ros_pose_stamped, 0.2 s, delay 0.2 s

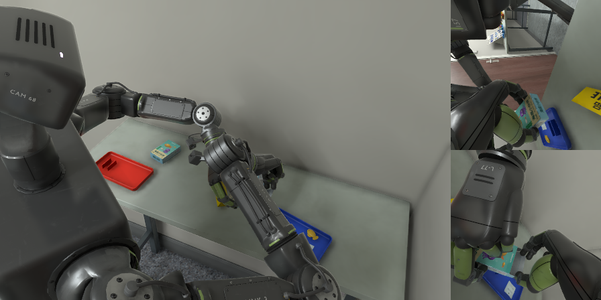R 460 -15 139, 22 -31 -93, 88 47 5, 31, tips 15 24 124, 24 69 126, 6 70 126, -10 40 66, -21 39 60. L 423 40 98, 42 -63 -65, 83 55 1, 51, tips 15 -14 124, 24 -80 125, 6 -80 125, -10 -43 56, -22 -42 51. Base. Camera 40 -445 773, 43 63 -65, 83 -56 1
right_pose: {position: {x: 0.4598, y: -0.0152, z: 0.1394}, orientation: {x: 0.507, y: 0.840, z: -0.078, w: 0.175}}
right_gripper: {position: 0.0308}
right_thumb: {thumb_x: 0.0152, thumb_y: 0.0238, thumb_z: 0.1241}
right_index: {index_x: 0.0238, index_y: 0.0693, index_z: 0.1256}
right_middle: {middle_x: 0.0059, middle_y: 0.0698, middle_z: 0.1257}
right_ring: {ring_x: -0.0099, ring_y: 0.0399, ring_z: 0.0661}
right_little: {little_x: -0.0211, little_y: 0.0388, little_z: 0.0597}
left_pose: {position: {x: 0.4227, y: 0.0403, z: 0.0984}, orientation: {x: 0.432, y: 0.799, z: -0.196, w: 0.371}}
left_gripper: {position: 0.0512}
left_thumb: {thumb_x: 0.0151, thumb_y: -0.0137, thumb_z: 0.1240}
left_index: {index_x: 0.0237, index_y: -0.0803, index_z: 0.1253}
left_middle: {middle_x: 0.0064, middle_y: -0.0796, middle_z: 0.1250}
left_ring: {ring_x: -0.0097, ring_y: -0.0432, ring_z: 0.0556}
left_little: {little_x: -0.0222, little_y: -0.0423, little_z: 0.0507}
base: {forward: 0.0000, left: 0.0000, turn_left: 0.000}

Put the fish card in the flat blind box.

right_pose: {position: {x: 0.4579, y: -0.0133, z: 0.1581}, orientation: {x: 0.507, y: 0.840, z: -0.078, w: 0.175}}
right_gripper: {position: 0.0306}
right_thumb: {thumb_x: 0.0154, thumb_y: 0.0240, thumb_z: 0.1250}
right_index: {index_x: 0.0237, index_y: 0.0691, index_z: 0.1255}
right_middle: {middle_x: 0.0059, middle_y: 0.0700, middle_z: 0.1257}
right_ring: {ring_x: -0.0100, ring_y: 0.0406, ring_z: 0.0666}
right_little: {little_x: -0.0208, little_y: 0.0387, little_z: 0.0597}
left_pose: {position: {x: 0.4225, y: 0.0459, z: 0.1035}, orientation: {x: 0.447, y: 0.765, z: -0.231, w: 0.403}}
left_gripper: {position: 0.0367}
left_thumb: {thumb_x: 0.0170, thumb_y: -0.0307, thumb_z: 0.1220}
left_index: {index_x: 0.0229, index_y: -0.0733, index_z: 0.1248}
left_middle: {middle_x: 0.0055, middle_y: -0.0706, middle_z: 0.1238}
left_ring: {ring_x: -0.0098, ring_y: -0.0434, ring_z: 0.0555}
left_little: {little_x: -0.0217, little_y: -0.0419, little_z: 0.0511}
